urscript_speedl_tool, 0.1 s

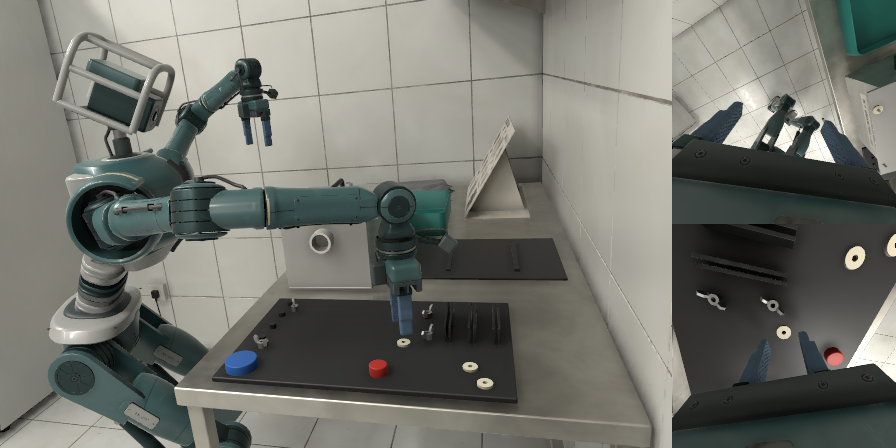R 70 409 798, 0 100 0, 15 0 -99, 41. L -251 162 1556, 0 100 0, 59 0 -80, 110. Base. Camera 464, -3 27 96, 99 10 0

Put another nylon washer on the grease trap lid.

speedl(in_tool([0.001, 0.007, 0.078, 0.00, 0.00, 0.00]), a=5) # right
rq_move(161) # right
speedl(in_tool([0.000, 0.000, 0.000, 0.00, 0.00, 0.00]), a=5) # left
rq_move(0) # left
set_base([0.000, 0.000, 0.00])
